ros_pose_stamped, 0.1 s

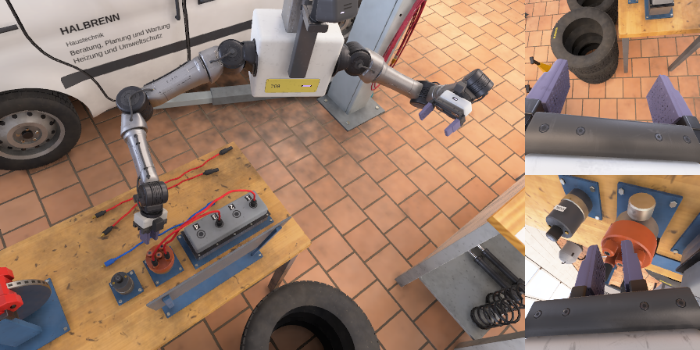R 583 -541 155, 45 -19 -87, -55 71 -44, 23. L 387 412 476, 45 -71 -55, -89 -36 -27, 94. Camera 1041 -337 1263, -52 16 -84, 12 99 11
right_pose: {position: {x: 0.5827, y: -0.5405, z: 0.1555}, orientation: {x: -0.341, y: 0.905, z: -0.176, w: 0.184}}
right_gripper: {position: 0.0231}
left_pose: {position: {x: 0.3872, y: 0.4121, z: 0.4762}, orientation: {x: 0.692, y: -0.544, z: 0.447, w: 0.159}}
left_gripper: {position: 0.0940}

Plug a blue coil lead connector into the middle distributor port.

right_pose: {position: {x: 0.5823, y: -0.5542, z: 0.1515}, orientation: {x: -0.403, y: 0.881, z: -0.204, w: 0.142}}
left_pose: {position: {x: 0.3873, y: 0.4120, z: 0.4761}, orientation: {x: 0.691, y: -0.544, z: 0.447, w: 0.159}}
